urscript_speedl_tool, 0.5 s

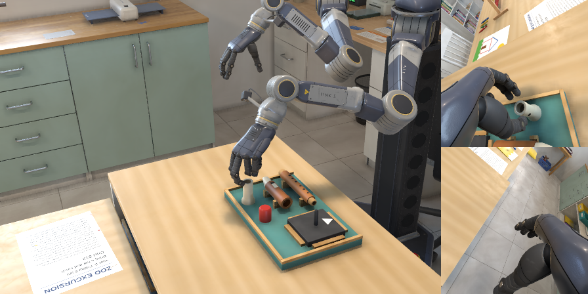R 41 574 1582, 0 100 0, -93 0 -37, 96, tips 15 -12 123, 21 106 124, 4 106 125, -13 107 122, -28 104 102. L 31 690 1137, 0 100 0, 75 0 67, 36, tips 15 -22 124, 24 -72 125, 6 -74 125, -10 -40 65, -22 -39 59. Base. Camera 1585, -3 47 88, 100 5 0

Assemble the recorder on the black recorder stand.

speedl(in_tool([0.000, 0.000, 0.000, 0.00, 0.00, 0.00]), a=5) # right
rq_move(0) # right
set_thumb([0.000, 0.000, 0.000]) # right
set_index([0.000, 0.000, 0.000]) # right
set_middle([0.000, 0.000, 0.000]) # right
set_ring([0.000, 0.000, 0.000]) # right
set_little([0.000, 0.000, 0.000]) # right
speedl(in_tool([0.000, 0.000, 0.037, -0.01, 0.00, 0.00]), a=5) # left
rq_move(177) # left
set_thumb([0.000, -0.014, -0.001]) # left
set_index([0.000, 0.009, -0.001]) # left
set_middle([0.001, 0.010, 0.000]) # left
set_ring([0.000, -0.001, -0.003]) # left
set_little([0.001, -0.002, -0.003]) # left
set_base([0.000, 0.000, 0.000])
